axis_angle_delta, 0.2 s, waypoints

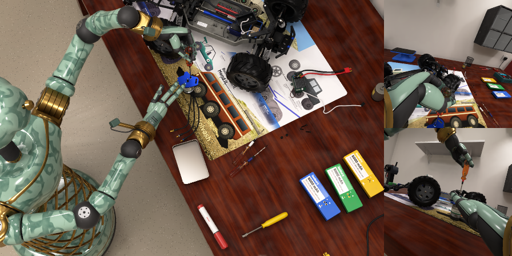R 333 321 775, -21 69 -69, 58 65 48, 25, tips 46 87 63, 22 120 81, 3 129 86. L 416 390 964, 65 -51 -56, -53 -84 15, 0, tips 12 -35 103, 16 -42 104, 6 -39 52. Camera 682 -334 2443, -13 34 -93, 95 31 -2

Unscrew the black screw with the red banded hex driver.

right position: -0.1 0.0 -0.1; rotation: -0.49 0.86 -0.10 0.3; gripper: 2.3; thumb: 0.0 0.0 0.0; index: 0.0 0.0 -0.1; middle: -0.3 -0.2 0.2
left position: -0.2 -0.1 0.0; rotation: -0.01 0.01 -1.00 17.6; thumb: 0.2 -2.0 -0.9; index: 0.1 1.4 -0.7; middle: 0.0 0.1 0.1
